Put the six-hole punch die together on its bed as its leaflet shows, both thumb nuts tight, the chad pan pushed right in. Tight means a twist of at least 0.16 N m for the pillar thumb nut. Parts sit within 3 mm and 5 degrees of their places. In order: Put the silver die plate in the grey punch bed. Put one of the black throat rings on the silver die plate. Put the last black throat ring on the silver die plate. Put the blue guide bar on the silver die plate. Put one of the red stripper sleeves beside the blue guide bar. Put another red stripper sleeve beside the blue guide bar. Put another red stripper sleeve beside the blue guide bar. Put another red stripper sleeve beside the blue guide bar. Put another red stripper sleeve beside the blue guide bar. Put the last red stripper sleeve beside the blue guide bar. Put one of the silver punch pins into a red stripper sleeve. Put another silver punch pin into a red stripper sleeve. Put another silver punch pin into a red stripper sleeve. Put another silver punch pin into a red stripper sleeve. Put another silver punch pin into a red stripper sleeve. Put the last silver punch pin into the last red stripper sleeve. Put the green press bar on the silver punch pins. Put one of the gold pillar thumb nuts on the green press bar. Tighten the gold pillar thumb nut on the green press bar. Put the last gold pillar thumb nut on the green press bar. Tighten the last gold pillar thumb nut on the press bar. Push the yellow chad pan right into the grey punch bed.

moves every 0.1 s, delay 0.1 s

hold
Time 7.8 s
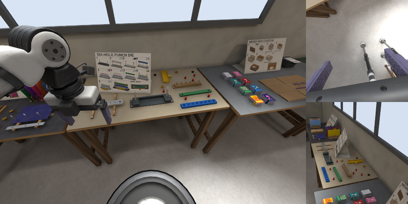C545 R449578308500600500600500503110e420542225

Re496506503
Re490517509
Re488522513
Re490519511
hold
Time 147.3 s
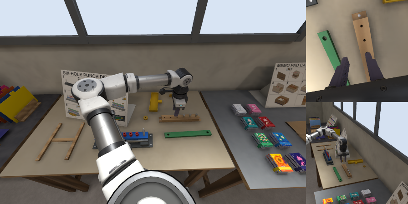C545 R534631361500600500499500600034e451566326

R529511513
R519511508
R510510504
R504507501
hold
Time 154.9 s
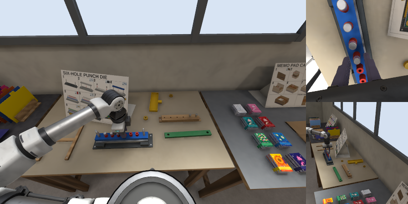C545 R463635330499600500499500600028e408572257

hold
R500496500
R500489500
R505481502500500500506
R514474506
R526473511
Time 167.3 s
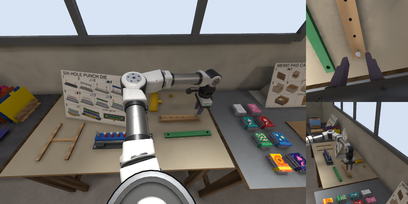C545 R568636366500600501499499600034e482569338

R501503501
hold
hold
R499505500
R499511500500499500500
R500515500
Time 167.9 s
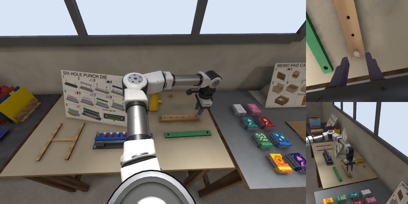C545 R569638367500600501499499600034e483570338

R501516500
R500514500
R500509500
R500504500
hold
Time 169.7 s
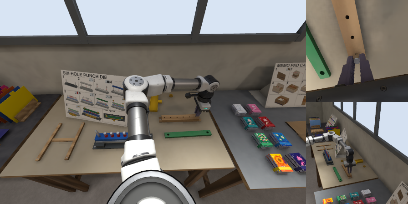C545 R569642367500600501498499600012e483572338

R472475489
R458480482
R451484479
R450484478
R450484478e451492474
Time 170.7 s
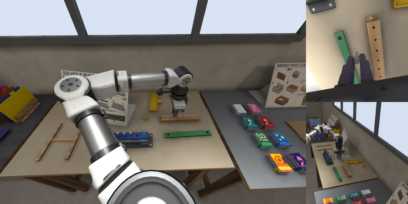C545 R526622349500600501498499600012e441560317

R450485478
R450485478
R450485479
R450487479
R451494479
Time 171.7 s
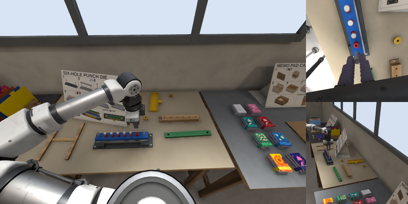C545 R479619330500600500498500600012e411565271

R500512500
R500507500
hold
R500501500
hold
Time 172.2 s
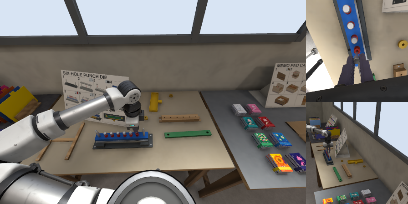C545 R479626330499600500498500600012e411568270

hold
R501501501
R501502501
R500504501
R500506500
R500509500
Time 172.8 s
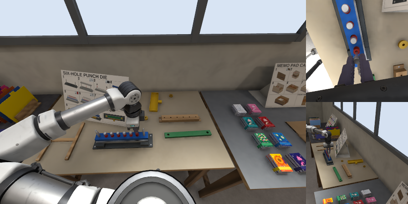C545 R479627330499600500498500600012e411568271

R500512500500501500500
R500512500
R500512499
R500509499
R500507500e499507500
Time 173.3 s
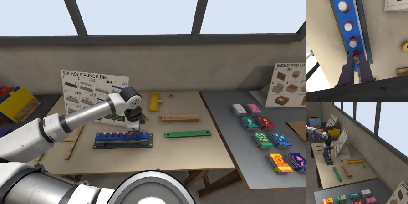C545 R479633330499600500499500600012e410571271

R500504500
R500503500
hold
hold
hold
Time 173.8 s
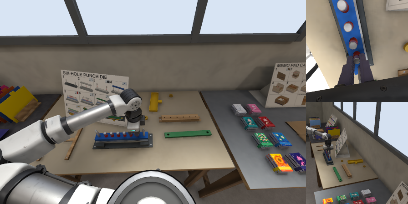C545 R479634330499600500499500600012e410573271

R500500501500500500516
hold
hold
hold
hold
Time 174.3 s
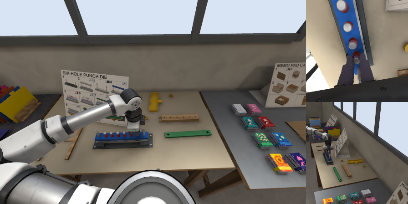C545 R479634330499600500499500600020e410573271

hold
R500496500
R500489500
R501479500
R502470500
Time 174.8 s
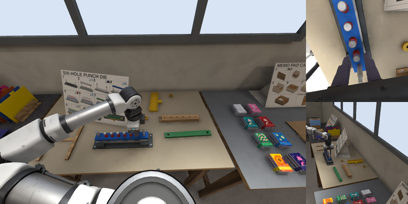C545 R479631330499600500499500600028e410572271

R514469501500499500526
R532477504
R546490507
R552504508
R553514507
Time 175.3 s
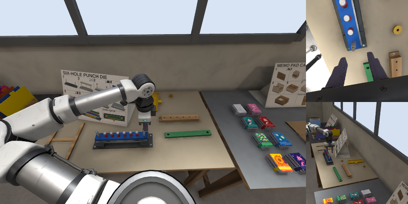C545 R494620332499600501498499600049e415563282

R552519507500499500500
R551521507
R551522506
R552523506500499499500
R552523507
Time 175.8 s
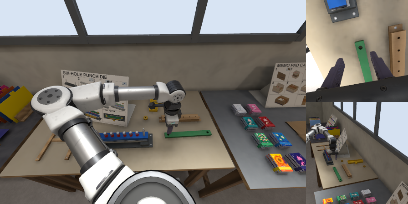C545 R521631335499600500497500600054e433563310

R550522507e544514539
R547520507e542515533
R541519506
R532518505
R521515503
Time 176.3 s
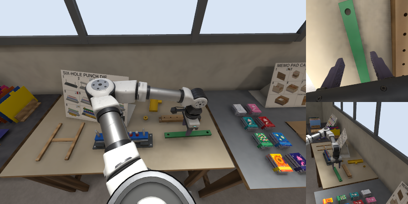C545 R546642338499600500496500600054e456569329

R510512501
R503508500
hold
hold
R500500500
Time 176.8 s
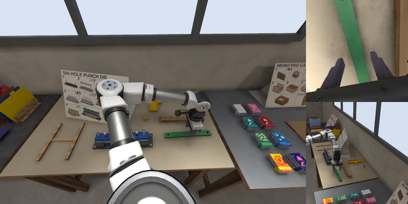C545 R550647339500600501496499600054e462572332

hold
R500503500500499500500
R501507500
R501512501
R500516501500499500500
R500515500
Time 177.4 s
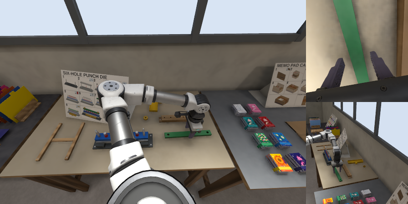C545 R550650339500600501495499600054e462574333

R500511499
R500506499
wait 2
R500500500500500500460
R500500501500500500460
R500500501500500500460
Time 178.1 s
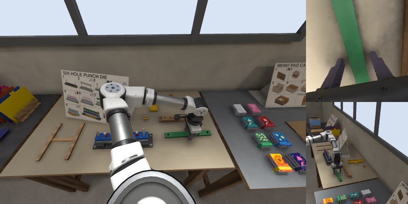C545 R550654339500600501494499600054e462576333

hold
hold
R500500499500500500460
R500500500500500500470
hold
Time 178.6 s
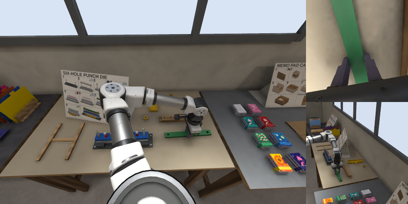C545 R550654339500600501494499600029e462577333

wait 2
R500493500
R499485500
R493474499
R486465498
R475460498
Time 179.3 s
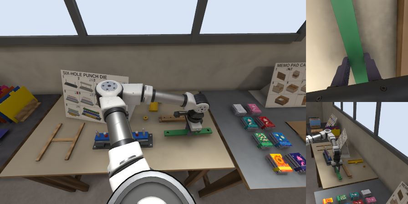C545 R548647339500600501494499600029e461573332

R468459497500501500500
R464459496
R463460495
R460465495e465487468
R456471495e462494464
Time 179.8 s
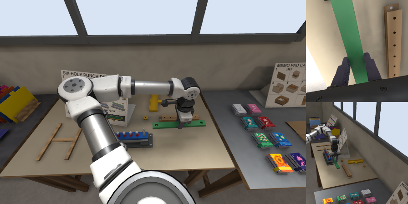C545 R531626337500600501495499600029e444562320

R452479495
R449487494
R447493494500501500500
R447496494
R447497494
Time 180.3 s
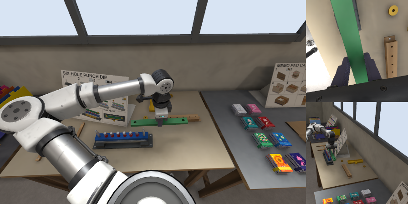C545 R504618334500600501496499600029e424562298

R447497494500500501500
R447497494
R447496494500501501500
R448496494
R451498494
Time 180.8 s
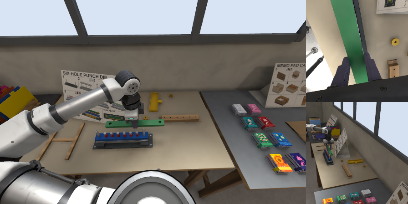C545 R476616331500600501498499600029e411567271

R459502495
R468506496
R481510498
R493512500
R499510500
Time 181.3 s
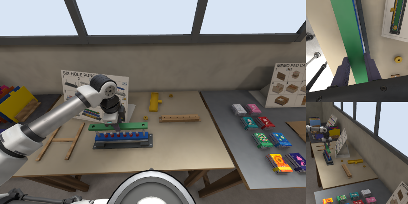C545 R459619329499600501497499600029e408572255

R500506500
R500502500
hold
hold
hold
R500503499499500500500
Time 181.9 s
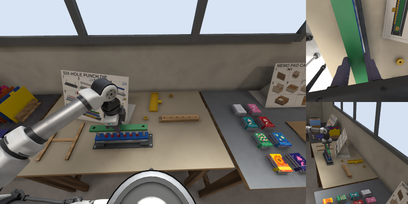C545 R459622329499600501497499600029e408573255

R500508499
R500512500
R500514500
R500512500
R500509500
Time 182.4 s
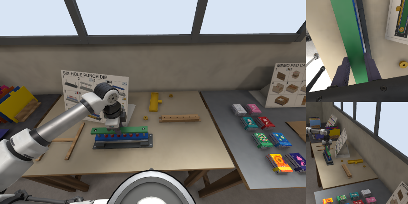C545 R459628329499600500498500600029e408575255

R500507500
R500506500
hold
hold
R500500500500500500514
hold
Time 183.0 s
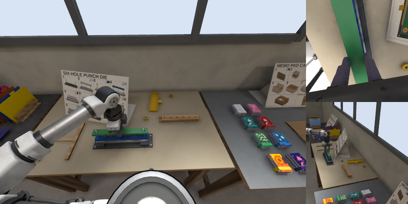C545 R459631329499600500497500600029e407577255

hold
hold
hold
R500496500
R500490500
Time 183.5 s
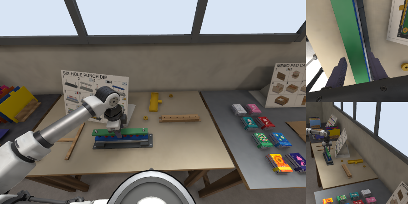C545 R459631329499600500497500600043e407577255

R504484505
R511480514499501500509
R520484526
R528494535500501500500
R533502539
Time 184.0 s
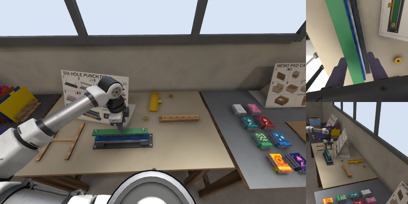C545 R463623335499600499498501600049e409573264

R534506541500502500500
R533508541
R532509540501501500500e521507549
R532510540501501500500e523508546
R533511540501502499500
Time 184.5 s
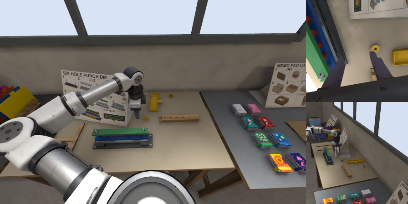C545 R481626356499600499501501600052e418572292

R533511541
R533511541501501500500
R532511541501501500500
R532511540501501500500
R532511540501501500500
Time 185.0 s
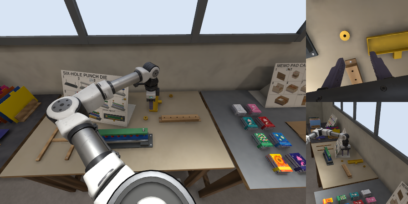C545 R499631377500600499503501600052e435575314

R533511541501502500500
R533511541
R532511541501501500500
R532511541501501500500
R532511541501502500500
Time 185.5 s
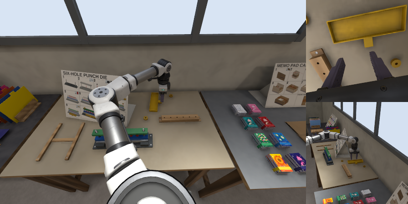C545 R517637399500600500505500600052e458578331

R531511539
R528510537501501500500
R523510531
R517511524502501500500
R510511516
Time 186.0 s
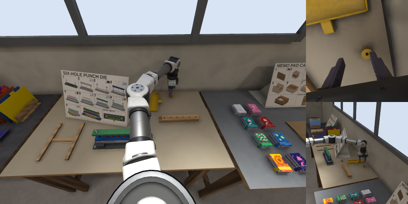C545 R533642417500600500507500600052e488582340

R504510508
R501507503
hold
hold
R500501500
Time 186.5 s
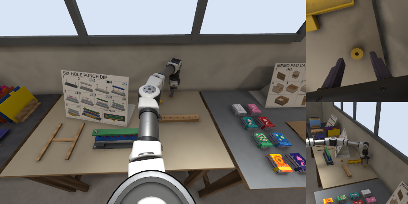C545 R536646422500600501508499600052e496584340

R500505500
R500511500
R500516501499501500500
R500518501
R501514500500500500500
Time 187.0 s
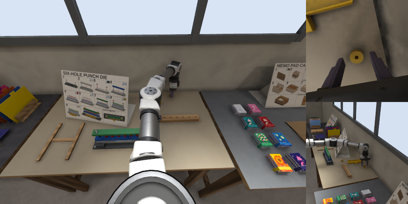C545 R536651422500600500509500600052e497587340

R500509500
hold
hold
R500500500500500500460
R500500500500500500460
R500500500500500500460
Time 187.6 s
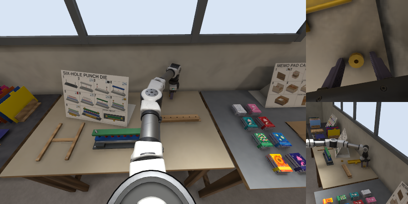C545 R536655422500600501508499600052e498589340

R500500500500500500460
R500500500500500500469
hold
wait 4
R500493500
R499486498500499500500
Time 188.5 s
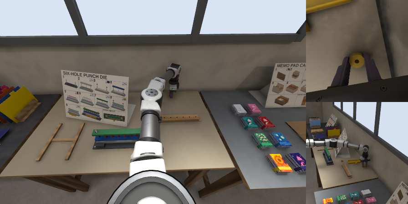C545 R536655422500600501508499600029e498589340

R493480487500495500500
R486478474500489500500
R480478462500485500500
R478481455499482499500
R477483453499481499500
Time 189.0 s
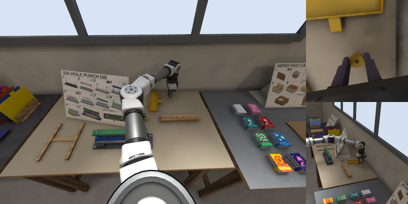C545 R530644410500600502492498600029e479583338

R476484452499481500500
R476483452499481500500e454493478
R476483453499480500500
R476484453499480500500
R476483453499481500500
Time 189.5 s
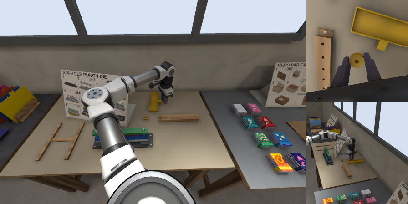C545 R517635386500600502458498591029e451577327

R476484453499481500500
R476483453499480500500
R476484453499480500500
R476483453499481500500
R476483453499481500500
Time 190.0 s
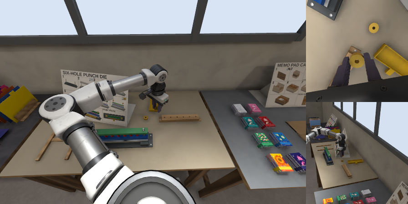C545 R504627361500600502429499570029e432571311

R476484453499480500500e472494459
R477484455499481500500e475493458
R478485457499482500500e479492458
R480490462499484500500
R484496468500487500500
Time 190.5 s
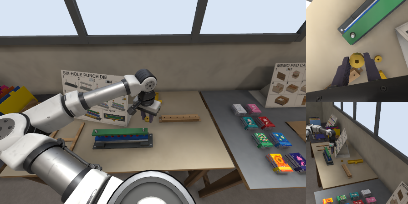C545 R492619337499600501410499543029e418567289

R490504480500491500500
R495510491
R498511497
R500508499
hold
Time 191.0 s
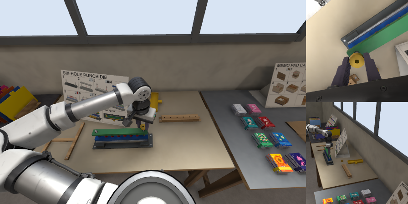C545 R487623330499600501406499533029e413568279

hold
hold
R500501501
R500503501
R500505500
R500505500
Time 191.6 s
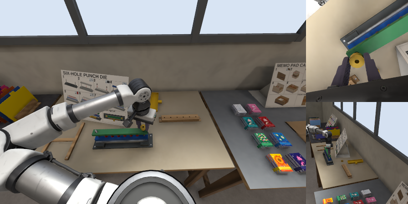C545 R488624330499600501406499533029e413568279

R500505500
R500505500
R500505500
R500504500500503500500
R501502500500522499500
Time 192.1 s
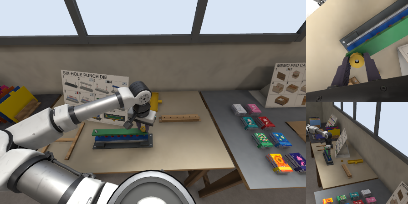C545 R487627330499600501406499533029e413569279

R501502500500542500500
R501502500500552500500
R501502500500555499500
R500502500500555500500
R500502501500555500500
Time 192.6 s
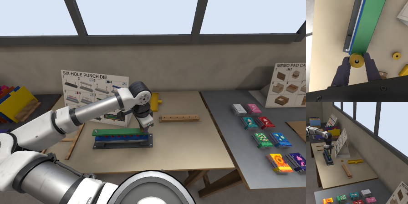C545 R488627330499600501458499591029e413573280

R500502501500555500500e501513503
R501502501500555500500
R501502501500555500500
R500501501500555500500
R500501501500555500500
